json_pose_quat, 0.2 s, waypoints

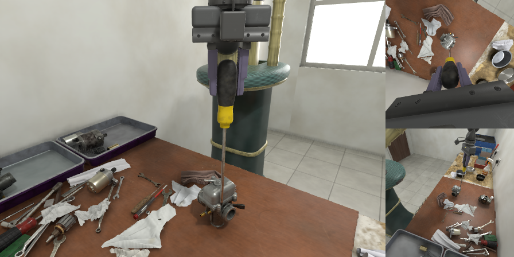R 590 308 341, 0 -2 -100, -60 80 -1, 33. Camera 924 499 437, -71 -57 -41, -61 79 -3
{"arm": {"position": [0.590, 0.308, 0.341], "rotation": [0.005, 0.314, -0.949, 0.008], "gripper": 0.033}}

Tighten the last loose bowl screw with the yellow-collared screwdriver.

{"arm": {"position": [0.591, 0.308, 0.348], "gripper": 0.023}}
